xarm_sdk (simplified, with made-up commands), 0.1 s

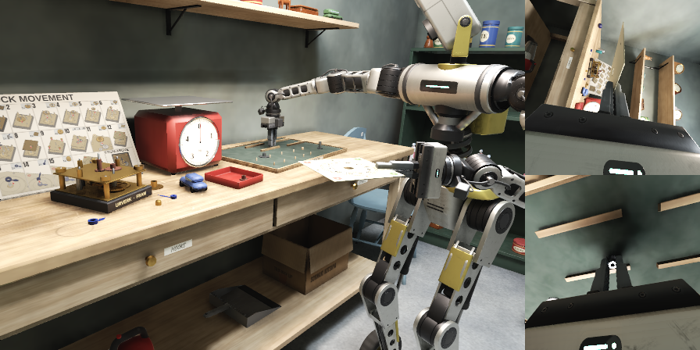R 199 -741 34, -1 0 -100, -93 -37 1, 13. L 486 170 169, 86 -50 0, 0 0 100, 1. Base. Camera 1100 725 370, -49 -83 -27, -87 50 3
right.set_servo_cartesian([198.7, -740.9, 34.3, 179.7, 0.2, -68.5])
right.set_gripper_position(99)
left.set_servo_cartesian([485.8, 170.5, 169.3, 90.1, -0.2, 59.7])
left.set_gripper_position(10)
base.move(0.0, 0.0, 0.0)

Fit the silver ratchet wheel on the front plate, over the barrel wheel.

right.set_servo_cartesian([201.1, -736.3, 63.0, 179.8, 0.1, -68.5])
right.set_gripper_position(1)
left.set_servo_cartesian([485.5, 170.4, 170.4, 89.7, -0.3, 59.7])
left.set_gripper_position(0)
